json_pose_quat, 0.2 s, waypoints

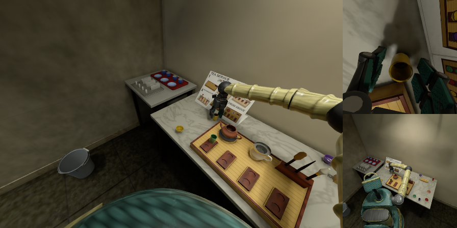R 862 -41 56, 0 0 -100, 42 -91 0, 56. Base. Camera 128 31 654, 69 28 -67, 38 -93 0
{"arm": {"position": [0.862, -0.041, 0.056], "rotation": [0.001, -0.976, -0.216, 0.001], "gripper": 0.056}, "base": [0.000, 0.000, 0.000]}

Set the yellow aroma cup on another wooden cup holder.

{"arm": {"position": [0.862, -0.041, 0.045], "rotation": [0.001, -0.976, -0.216, -0.001]}}
